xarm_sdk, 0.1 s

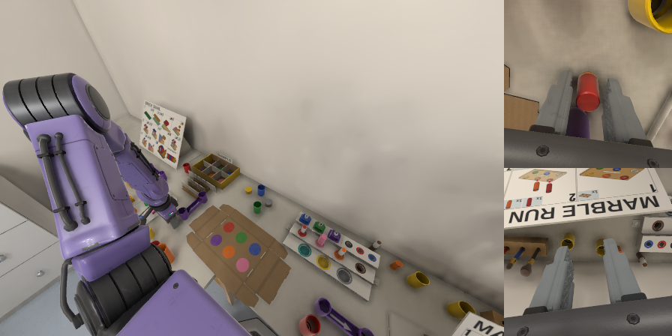R 417 -338 320, 0 1 -100, -18 98 1, 33. L 232 528 24, 0 0 -100, 2 100 0, 33. Base. Head 35 42. Camera 119 49 657, 61 43 -67, 57 -82 0
right.set_servo_cartesian([417.0, -338.2, 319.6, 179.6, 0.2, -169.4])
right.set_gripper_position(295)
left.set_servo_cartesian([231.5, 528.3, 24.0, -180.0, -0.3, 178.9])
left.set_gripper_position(296)
base.move(0.0, 0.0, 0.0)
head.move(34.9, 41.9)

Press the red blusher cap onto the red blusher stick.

right.set_servo_cartesian([417.0, -338.7, 319.3, 179.5, 0.1, -169.5])
left.set_servo_cartesian([231.8, 527.9, 23.4, -180.1, -0.2, 178.9])
base.move(-0.1, 0.0, 0.0)
head.move(34.8, 42.0)
